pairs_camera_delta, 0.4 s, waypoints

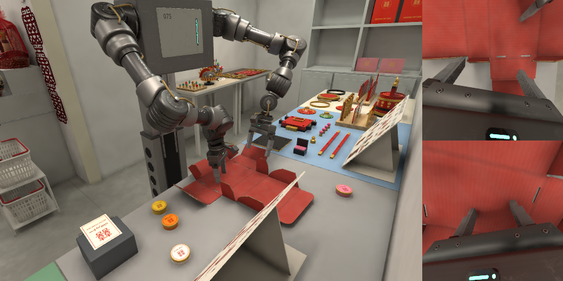R 43 151 990, 15 92 36, -35 39 -85, 70. L 205 40 1013, -19 96 20, -52 -27 81, 110. Base. Camera 577, -4 -90 -43

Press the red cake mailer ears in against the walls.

R: position x=+0 y=+10 z=+1 rotation rx=-1.7 ry=+0.2 rz=+0.6 grip=+1 | L: position x=+7 y=+18 z=-14 rotation rx=+2.3 ry=-12.2 rz=-2.5 | base forward=+0 left=+0 turn_left=+0.0
